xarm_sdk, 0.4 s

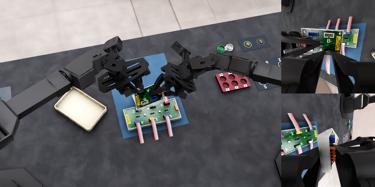R 307 12 159, -6 77 -63, -4 63 77, 16. L 320 56 168, 1 -51 -86, -6 86 -51, 16. Camera -100 137 959, 45 -9 -89, -12 -99 4
right.set_servo_cartesian([306.9, 11.8, 158.9, 129.2, -0.6, -175.7])
right.set_gripper_position(205)
left.set_servo_cartesian([320.4, 56.1, 167.7, -149.3, -0.9, -176.8])
left.set_gripper_position(206)

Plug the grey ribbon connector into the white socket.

right.set_servo_cartesian([311.6, 8.2, 157.3, 129.8, -0.2, -176.0])
right.set_gripper_position(151)
left.set_servo_cartesian([323.5, 65.2, 186.2, -149.0, 0.4, -176.3])
left.set_gripper_position(152)
